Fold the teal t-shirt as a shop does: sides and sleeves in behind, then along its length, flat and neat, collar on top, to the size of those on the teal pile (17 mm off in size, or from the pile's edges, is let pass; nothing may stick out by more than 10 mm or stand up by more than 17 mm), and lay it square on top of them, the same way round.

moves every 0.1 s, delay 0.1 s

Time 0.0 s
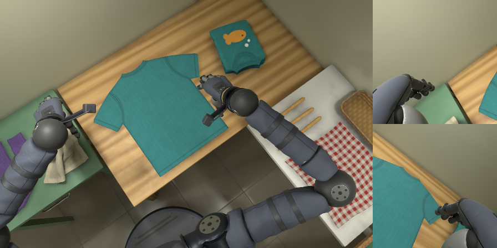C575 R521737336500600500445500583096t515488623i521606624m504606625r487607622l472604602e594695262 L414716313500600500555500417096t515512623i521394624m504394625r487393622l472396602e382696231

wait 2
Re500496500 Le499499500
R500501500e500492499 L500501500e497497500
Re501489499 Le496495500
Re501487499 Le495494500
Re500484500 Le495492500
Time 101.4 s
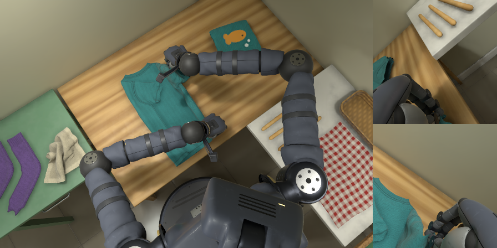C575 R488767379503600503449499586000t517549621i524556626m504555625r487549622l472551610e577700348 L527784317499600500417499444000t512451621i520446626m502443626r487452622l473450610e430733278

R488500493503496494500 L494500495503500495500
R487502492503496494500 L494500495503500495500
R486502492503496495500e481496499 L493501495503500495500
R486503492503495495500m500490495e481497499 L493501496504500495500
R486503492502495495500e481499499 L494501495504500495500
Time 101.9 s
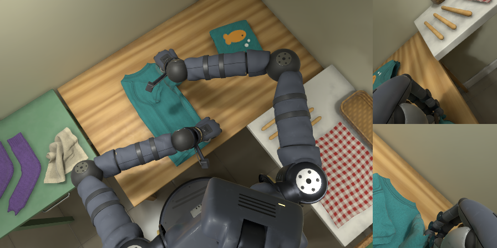C575 R482767375512599508443500582000t517549621i524556626m504555625r487549622l472551610e569699348 L524784315507600505417509444000t512451621i520446626m502443626r487452622l473450610e425736273

R487505492502495495500e481500498 L494502496503500495500
R488505492503496495500 L494503496503500495500
R488505493503496495500 L495502496503500494500
R488506493502496494500 L495502496504500494500
R488508493502495494500 L495503497504500495500
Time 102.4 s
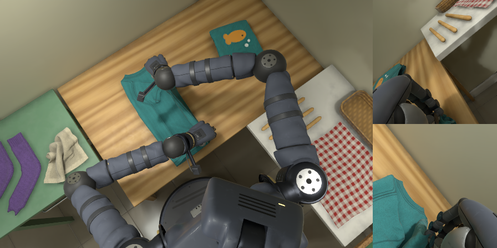C575 R475769372521597514437502577000t516550620i524557626m503555625r487549622l472551610e559699347 L522785313517598511419520445000t512451621i520446626m502443626r487452622l473450610e420739264

R488509493502495494500 L495503497503500495500
R489510494502496495500 L496503497503500495500
R490511494502496495500 L496504497504500495500
R490513494502495494500 L496504497504500495500
R491513494502495494500 L496505498503500495500
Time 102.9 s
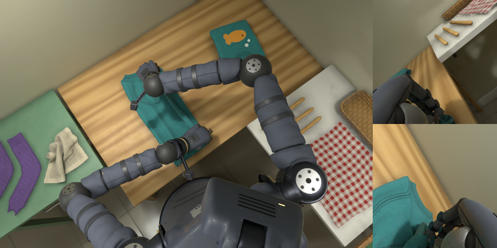C575 R469774368529594519431507572000t516550620i524557626m503555625r487549622l472551610e549701344 L520786312526595518421531447000t512451621i520446626m502443626r487452622l473450610e416743256

R491513495502496495500 L497505498503500494500
R492514496502496495500 L498506499503500494500
R493515496501495495500e487505494 L500506499504500495500
R494515496501495495500e488506494 L500506499504500496500
R495514497500496496500e488506494 L500506500503500496500
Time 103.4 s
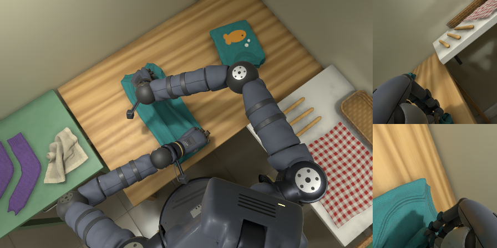C575 R465783366537589526425513565000t516550620i524557626m503555625r487549622l472551610e540706340 L519789311536590525425543450000t512451621i520446626m502443626r487452622l473450610e414747249

R496513498500497497500e492507495 L500505501502500496500
R497512498500498498500e494508496 L501505500502500497500
R498510498500498498500e496507497 L501504501502500498500
R499506499e497503498 L501502501501500498500
R500503499500499499500 L501502500
